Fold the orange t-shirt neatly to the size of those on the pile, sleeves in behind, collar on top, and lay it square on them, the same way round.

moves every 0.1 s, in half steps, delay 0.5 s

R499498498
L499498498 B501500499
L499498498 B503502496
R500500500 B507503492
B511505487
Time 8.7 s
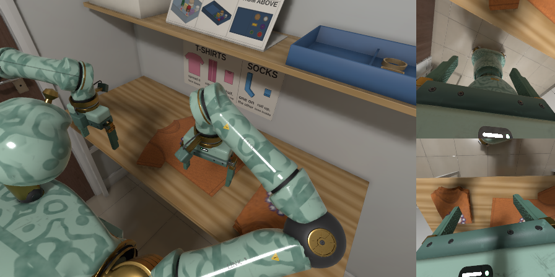C542 R505617345499600500410499544110e548589292 L424623379500600500590500457110e353572395

B514506483
B516507480
B519508477
B521509474
B523509473
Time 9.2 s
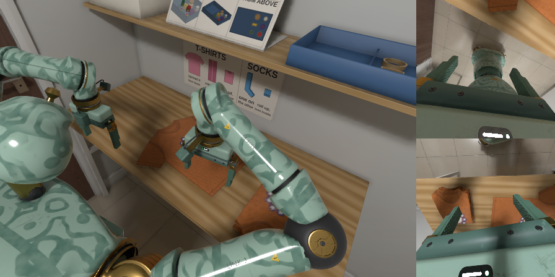C542 R506616345500600500411499546110e549588292 L426622381500600500589500455110e356572399

B524510472
B524510471
B524510470
B523510472
B522510473
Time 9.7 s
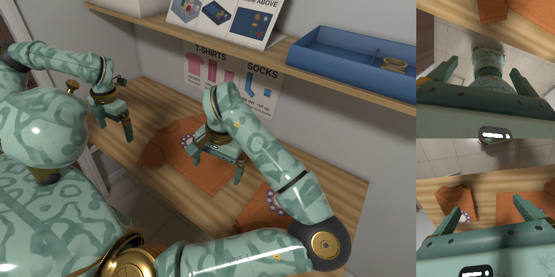C542 R513616348500600500415499553110e550589290 L436622390500600500585500447110e367572414

B520509476
B518507478
B515506482
B513505485
B509504489
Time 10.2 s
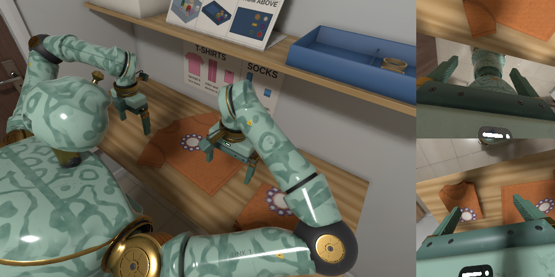C542 R521616350500600500422499562110e552589289 L449622401500600500578500438110e383572431

B505503494
hold
hold
hold
hold
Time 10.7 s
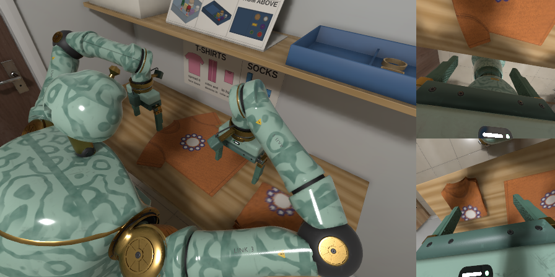C542 R525617351499600500425499566110e553589288 L456623405500600500575500434110e393572440

R503502508500506500496 L501502510500506500496
R506504517500512500492 L505504521500510500492
R509506526500514500500 L509506531500514500500
R511508530500516500494 L511508537500518500494
R513510531500520500500 L509508539500520500500
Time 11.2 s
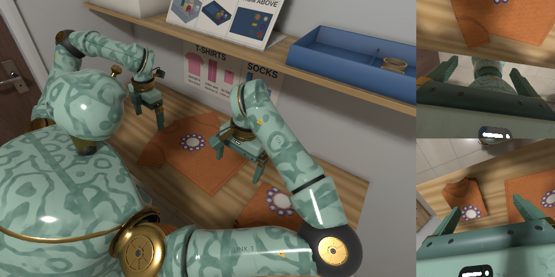C542 R525617351500600500425499567110e553589288 L457622406500600500575500434110e393572441

R514512533499522498494 L511512543500522500494
R516516539501524497500 L513514549502524499500
R515518543502526499493 L513516550502526499493
R518522545500528500500 L514518552502528499500
R518524547500530500493 L517522555500530500493
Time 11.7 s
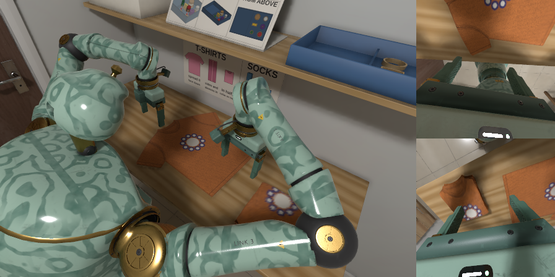C542 R528619358499600500437500577090e553589293 L459624415500600499564500423090e393577444

R519528548501532497500 L517526560500532500500
R520532550501532497493 L517528560500532500493
R520534552502532499500 L517530560502532499500
R520536552502534499494 L517534562502534499494
R520540552502536499500 L517536562502536499500
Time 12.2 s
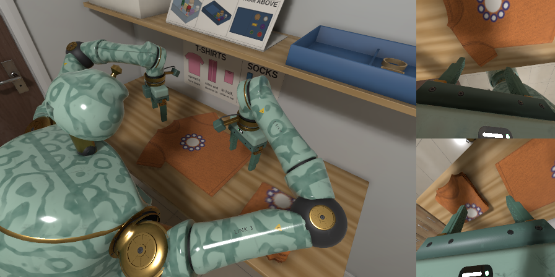C542 R532624369499600500456500590076e554591302 L463629427500600500545500410076e394586448

R520542552500536500494 L517538562502536499495
R521544554501536497500 L517540560502536499500
R521544554501536497496 L517540560500536500495e517554507
R520544552501534497500 L516540558500536500500
R520544550502534499496 L515542556501534497496
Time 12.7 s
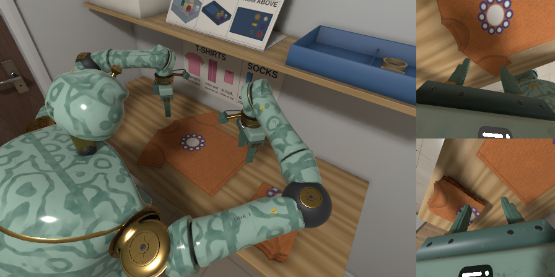C542 R538633382500600500485500599063e553596313 L468637443500600499515500401063e397597452

R519546548502534499500 L517540554501534497500
R519546548502532499497e487538541 L516540552502532499497
R518546545501532497500 L515540550502532499500
R517548543501530497500 L514544546502530499500
R514548540501528497500 L513544542502528499500
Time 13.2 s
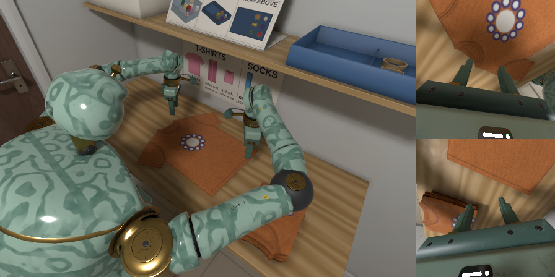C542 R544646398500600499520501598049e551603325 L472649461500600499480499402049e402610453

R513548538502526499496 L511544538502528499496
R514546533502526499500 L513540536502526499500
R513544531502524499500 L511538532501524497500
R510542528502520499500 L510536528501520497500
R509536525501518497500 L507534525502518499500
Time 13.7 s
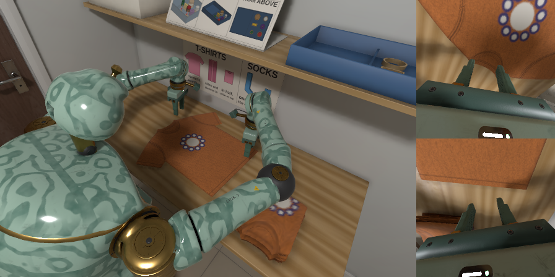C542 R548659410500600499546501589042e546612336 L476661473499600499454499411042e408620452

R507532521501516497500 L507528521502516499500
R506526517502512499497 L508522516502514499497
R503516509502508499500 L505512509
hold
hold
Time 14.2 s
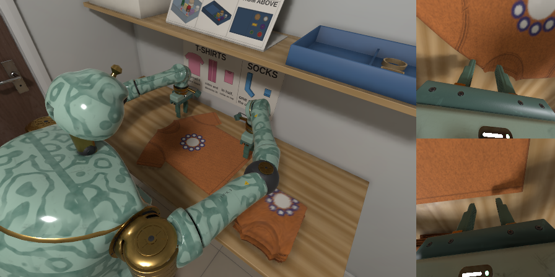C542 R551670417500600499561501579042e541618345 L478670481499600499439499421042e414627450

hold
hold
hold
hold
hold
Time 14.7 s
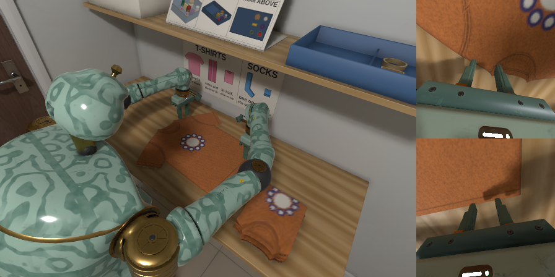C542 R552674419500600500567500575039e539620347 L479674483500600500434500425039e416628449

R498496501
L500496500
R499496498
hold
R499498498
L497500499
R499504503 L498504501
R499510504 L499510503
R499516504 L499516504
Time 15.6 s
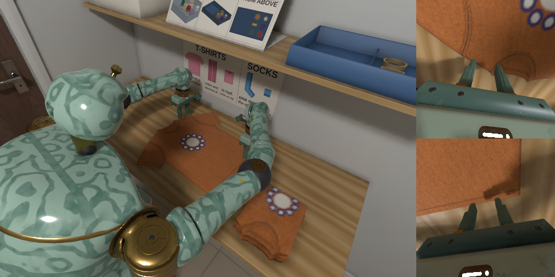C542 R552673419500600500566500575039e539620347 L479673483500600500434500425039e416628449

R499518504 L498518507
R499518504 L498518505
R499518503 L499518503
R500516500 L500516500
R500514500 L498512501
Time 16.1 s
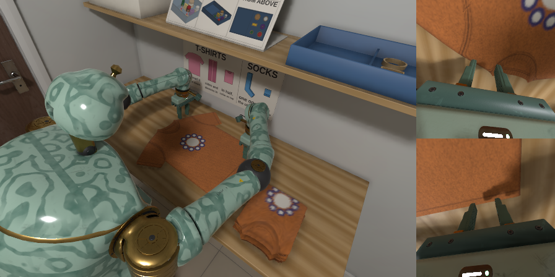C542 R552675420500600500566500575039e538621348 L479675484500600500434500425039e417629448

R499510498 L498510501
R499508498 L498508501
R499506498 L499506498
hold
hold
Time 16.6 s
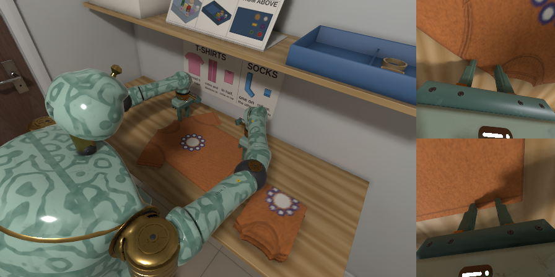C542 R552680421500600500567500575039e536624349 L479680485500600500434500425039e417631448

L500502500
hold
hold
R500504500500500500497 L500502500500500500497
R500504500500500500493 L499504498500500500493
